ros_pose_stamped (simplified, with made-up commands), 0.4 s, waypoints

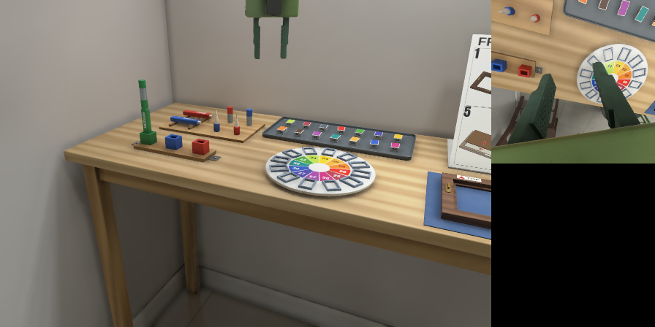R 1004 188 216, 0 0 -100, -14 -99 0, 48. Base. Camera 136 429 361, 89 -19 -41, -21 -98 0
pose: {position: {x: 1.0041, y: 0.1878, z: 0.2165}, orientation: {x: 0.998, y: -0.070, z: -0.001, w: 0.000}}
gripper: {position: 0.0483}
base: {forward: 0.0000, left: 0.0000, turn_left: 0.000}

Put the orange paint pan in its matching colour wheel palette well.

pose: {position: {x: 1.0969, y: 0.1144, z: 0.1312}, orientation: {x: 0.980, y: -0.199, z: 0.000, w: 0.001}}
gripper: {position: 0.0337}
